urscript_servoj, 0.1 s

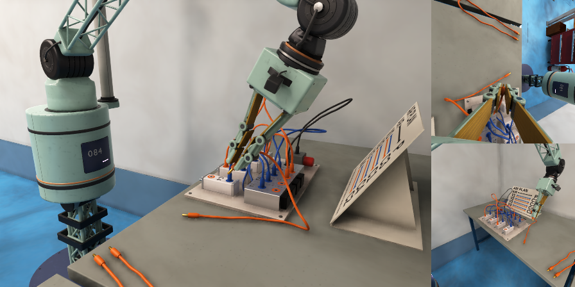R joints 8 53 76 -4 79 -89, 797 -139 979, -48 0 -88, -87 14 48, 11. Torso joints 155. Base. Camera 1077 -735 1208, -48 83 -29, 87 50 0
servoj([0.1474, 0.9259, 1.3266, -0.0740, 1.3855, -1.5463])
rq_move(239)
set_torso([0.155])
set_base([0.000, 0.000, 0.0000])

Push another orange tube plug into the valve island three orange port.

servoj([0.1566, 0.9208, 1.3228, -0.0032, 1.3533, -1.7192])
rq_move(254)
set_base([0.000, 0.000, -0.0004])
